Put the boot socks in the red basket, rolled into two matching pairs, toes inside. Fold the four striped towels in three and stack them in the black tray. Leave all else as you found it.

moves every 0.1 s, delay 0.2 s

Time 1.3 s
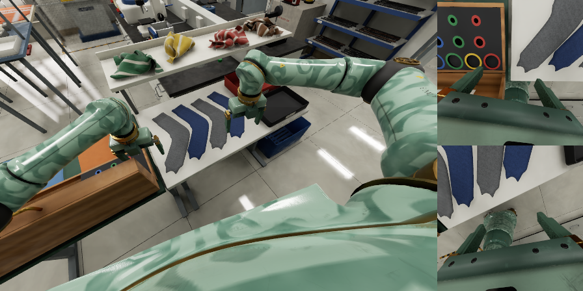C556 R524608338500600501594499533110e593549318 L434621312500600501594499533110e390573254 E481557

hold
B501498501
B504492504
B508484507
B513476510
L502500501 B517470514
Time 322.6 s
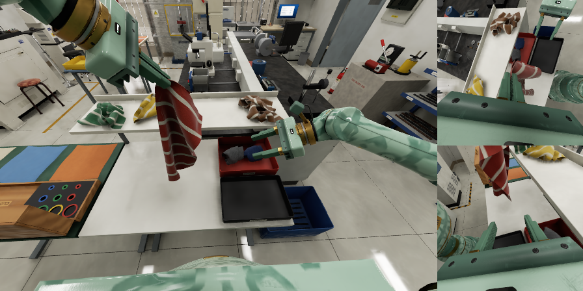C547 R529589322416553513508488599059e627562266 L473537324543577547515545412002e385517274 E497548

hold
hold
hold
hold
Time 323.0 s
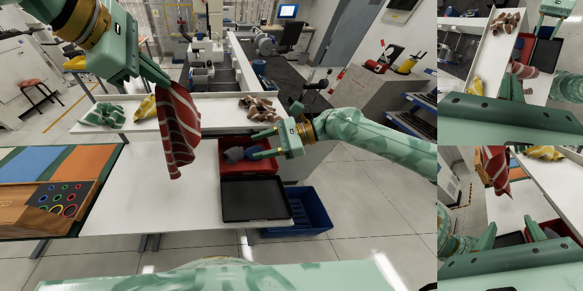C547 R529589322416553513508488599059e627562266 L473537324543577547515545412002e385517274 E497548

hold
hold
hold
hold
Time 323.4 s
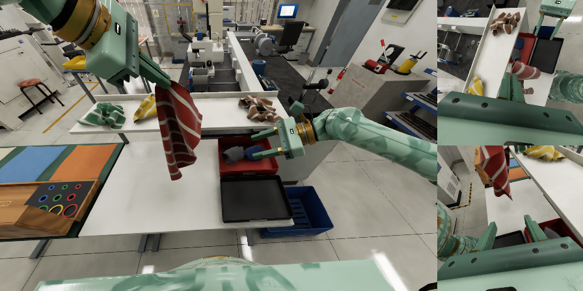C547 R529589322416553513508488599059e627562266 L473537324543577547515545412002e385517274 E497548

hold
hold
hold
hold
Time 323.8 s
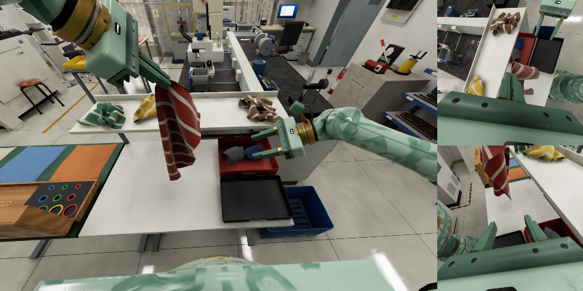C547 R529589322416553513508488599059e627562266 L473537324543577547515545412002e385517274 E497548

hold
hold
hold
hold
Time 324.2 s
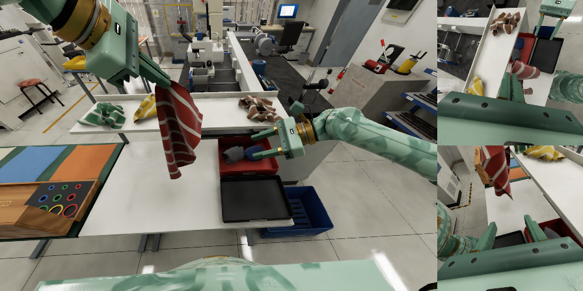C547 R529589322416553513508488599059e627562266 L473537324543577547515545412002e385517274 E497548

hold
hold
hold
hold
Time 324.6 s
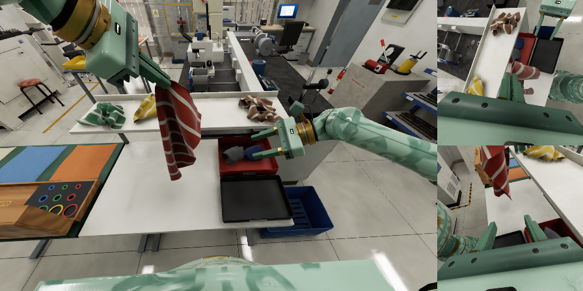C547 R529589322416553513508488599059e627562266 L473537324543577547515545412002e385517274 E497548

hold
hold
hold
hold
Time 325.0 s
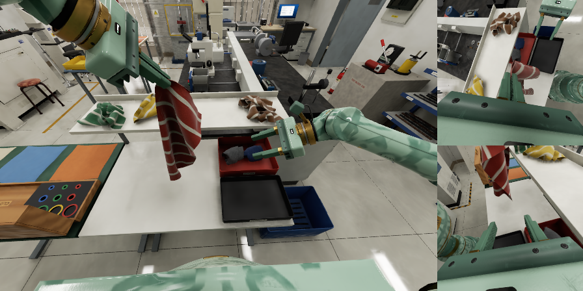C547 R529589322416553513508488599059e627562266 L473537324543577547515545412002e385517274 E497548

hold
hold
hold
hold
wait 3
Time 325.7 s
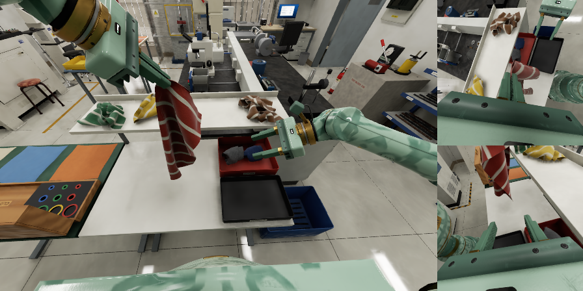C547 R529589322416553513508488599059e627562266 L473537324543577547515545412002e385517274 E497548

hold
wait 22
R498499499500499501500 L500500499500503500500
R496497499499498502500 L500500499500505500500
R492494499499497503500 L499500500500508500500
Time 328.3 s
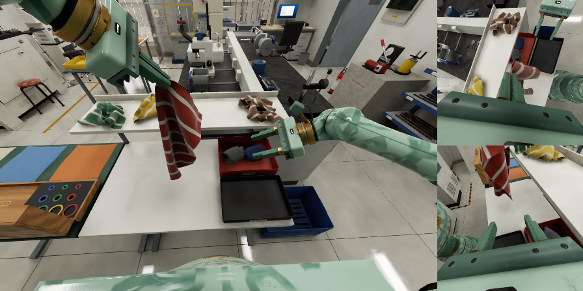C547 R528589322416553512507488599059e627562266 L473538324543577546514545412002e385517274 E497548

R489491499499496504500 L499501500500511500500
R487491499498495505500 L500501500500513500500
R487491498497494506497 L500501500500514500500
R487490498497494506500 L500501500500514500500
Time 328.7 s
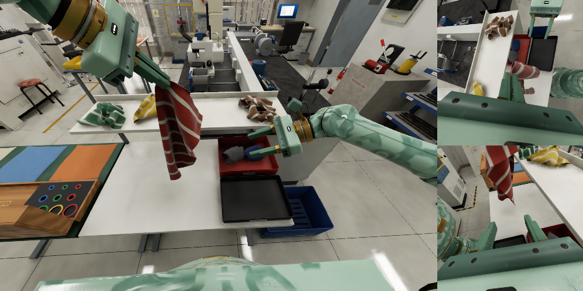C547 R525586322413549508503490599059e626563268 L473538324549577540503545411002e384519275 E497548

R487490498498494506500 L499501500500514500500
R487490499498495506500 L499501499500514500500
R487491499498495506500 L499501499500514500500
R487490498498494506500 L500501499500514500500
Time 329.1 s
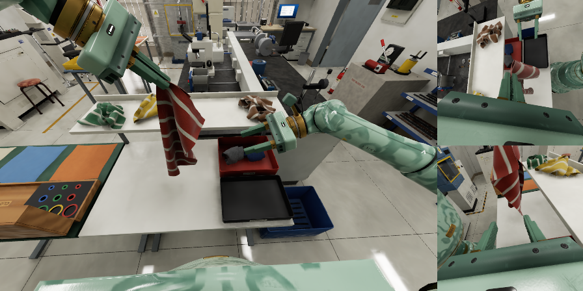C547 R519582322409542498495494600056e622566273 L473538324556577530485545412002e383523276 E497548

R487490498498494506500 L500501499500514500500
R488490498498495506497 L499501500500514500500
R488490498497495506500 L498501500500514500500
R487490498497495506500 L499500499500514500500
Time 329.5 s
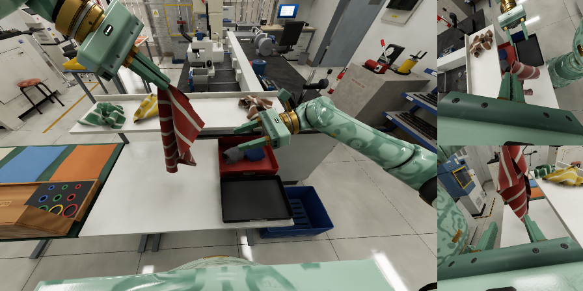C547 R513578321406532488487497599053e616570278 L473539324561577516465545418002e385527278 E497548

R487490499498494507500 L499501499500514500500e505500505
R488490499498494507500 L498501499500514500500
R488490498498495506500 L498501499500514500500
R487490498498495506497 L499501499500514500500
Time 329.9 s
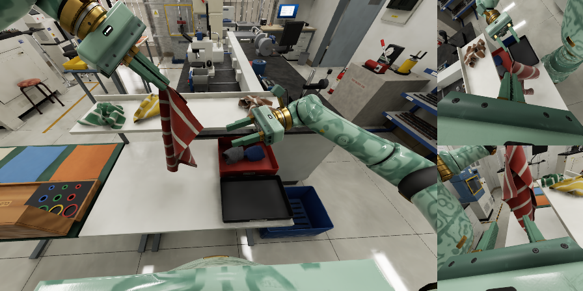C547 R508574321405522479478499598053e610574282 L472539324564577503449545427002e387528280 E497548

R488490498498494506500e483511508 L499501499500514500500
R488490499498495506500e482513507 L498501499500513500500
R489491498498495505500e483512506 L498501499500512500500
R492493498498496504500e486509504 L498500499500509500500
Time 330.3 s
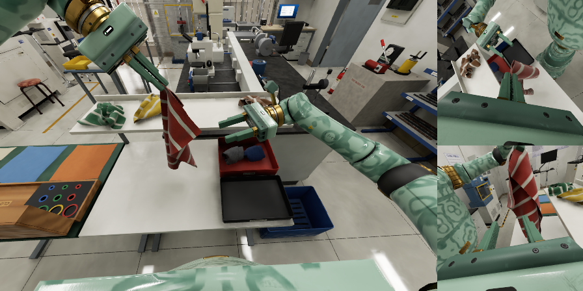C547 R503570320405515472472499596050e605576284 L471540324563577492437545437002e389529283 E497548

R495496499e490507502 L499500499500506501500
L500500499500503501500
R499499499500500501500
hold
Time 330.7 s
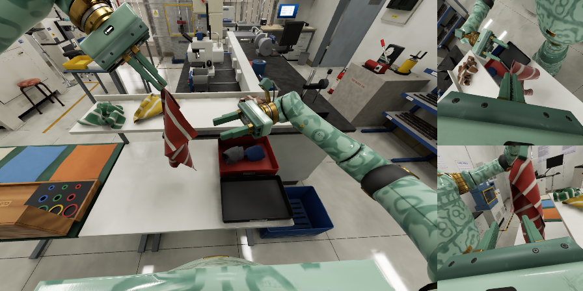C547 R500568320406510468467500595050e599580286 L471540324561577484429545445002e392529285 E497548

hold
hold
hold
hold
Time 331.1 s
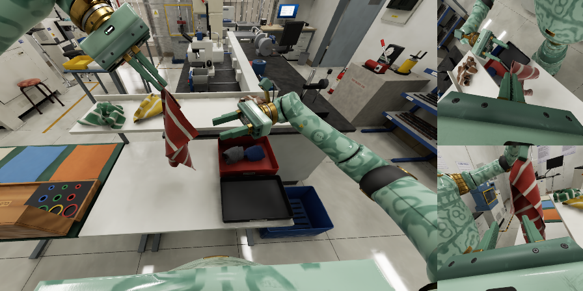C547 R500568320406509468467500595050e599581286 L471540324561577484429545445002e392529285 E497548

hold
hold
hold
hold
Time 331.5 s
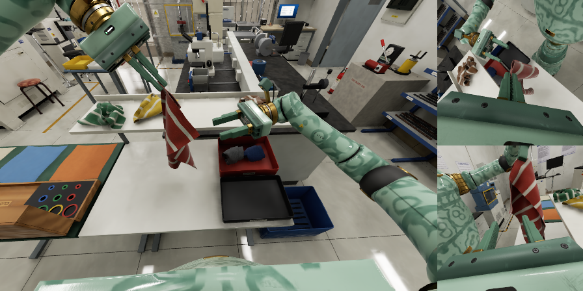C547 R500568320406509468467500595050e599581286 L471540324561577484429545445002e392529285 E497548

hold
hold
hold
hold
hold
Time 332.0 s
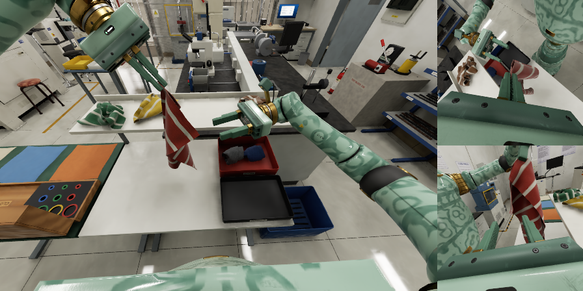C547 R500568320406509468467500595050e599581286 L471540324561577484429545445002e392529285 E497548

hold
hold
hold
hold
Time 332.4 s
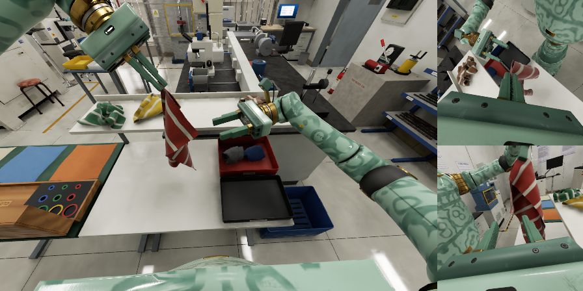C547 R500568320406509468467500595050e599581286 L471540324561577484429545445002e392529285 E497548

hold
hold
hold
hold
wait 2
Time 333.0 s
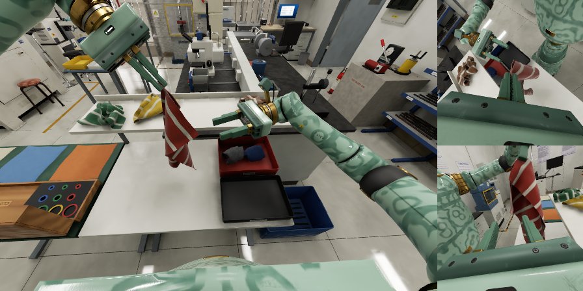C547 R500568320406509468467500595050e599581286 L471540324561577484429545445002e392529285 E497548

hold
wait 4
R497499499
R493499498500500500496e493504501
R487498496e490505503
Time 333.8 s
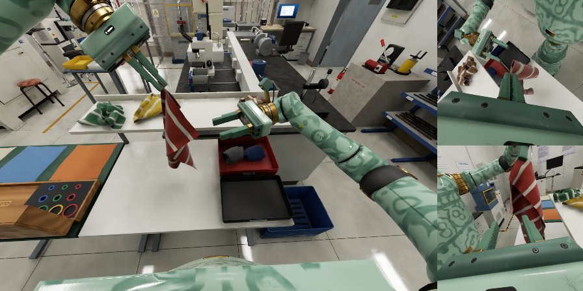C547 R499568320406509468467500595050e599581286 L471540324561578484429545445002e392529285 E497548

R482497494500500500492e489504504
R479498493
R478498492500500500495
R478499492
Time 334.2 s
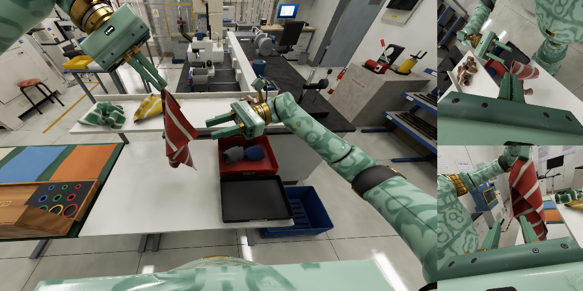C547 R492567318406509467467500595041e594583288 L471540324561578484429544445002e392529285 E497548

R480500492
R485501494
R490500496
hold
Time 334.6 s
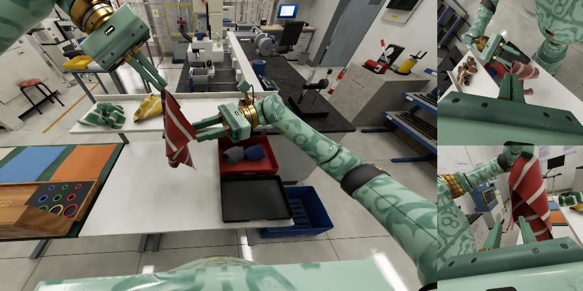C547 R485567315406509467467500594036e590584289 L471540324561578484429544445002e392529285 E497548

R499500499500500500497
R500500500500500500497
hold
hold
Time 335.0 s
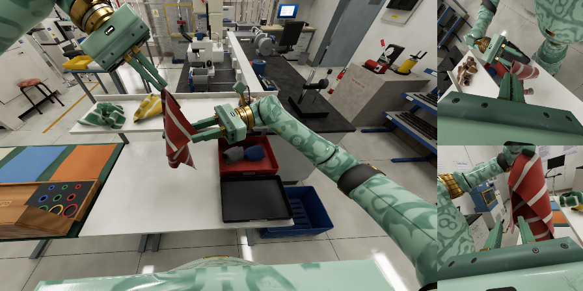C547 R483568315406509467467500594033e588584290 L471540324561577484429545445002e392529285 E497548

hold
R500501499500500500491
R499503499500500500479
R498503500
R498503500500500500488
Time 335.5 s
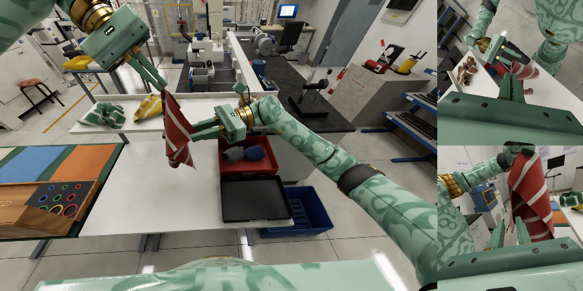C547 R483568315406509467467500594012e588584290 L471540324561577484429545445002e392529285 E497548

hold
hold
hold
hold
